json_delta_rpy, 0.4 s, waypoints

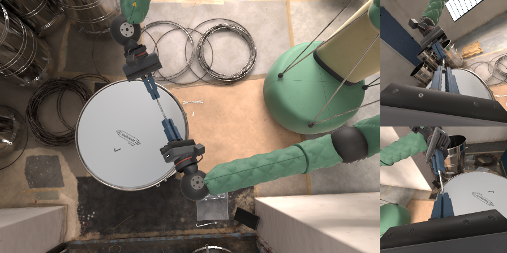R 734 -461 746, 33 78 -53, 92 -39 0, 2. L 774 -366 752, -38 -91 -16, -55 37 -75, 9. Camera 827 -228 1534, -12 -10 -99, -68 74 1

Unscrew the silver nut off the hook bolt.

{"right": {"position": {"x": -0.1, "y": 0.1, "z": 0.3}, "rotation": {"roll": 0.1, "pitch": 0.0, "yaw": 0.0}, "grip": 0.00}, "left": {"position": {"x": -0.4, "y": 0.5, "z": 0.2}, "rotation": {"roll": 29.8, "pitch": 44.1, "yaw": 21.7}, "grip": 0.05}}
